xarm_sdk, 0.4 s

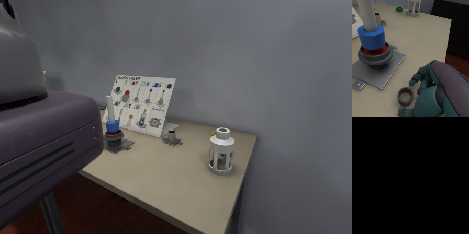R 439 283 873, 49 -9 -87, -18 -98 0, 29, tips 15 16 124, 15 78 126, 7 43 74, -10 40 66, -21 39 60. Base. Camera -38 -246 1204, 91 26 -32, 28 -96 0
arm.set_servo_cartesian([438.7, 282.8, 873.2, 179.9, -29.7, -10.3])
arm.set_gripper_position(261)
arm.move_thumb(15.1, 16.1, 124.5)
arm.move_index(14.9, 77.7, 125.6)
arm.move_middle(6.5, 43.5, 73.8)
arm.move_ring(-9.9, 40.1, 65.6)
arm.move_little(-21.1, 38.7, 59.6)
base.move(0.0, 0.0, 0.0)

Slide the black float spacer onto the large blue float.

arm.set_servo_cartesian([442.6, 282.2, 867.0, 180.1, -29.7, -10.4])
arm.move_thumb(15.1, 16.3, 124.4)
arm.move_index(14.8, 77.5, 125.6)
arm.move_middle(6.5, 43.5, 73.1)
arm.move_ring(-10.0, 40.0, 65.7)
arm.move_little(-20.8, 38.8, 59.7)
base.move(0.0, 0.2, 0.0)
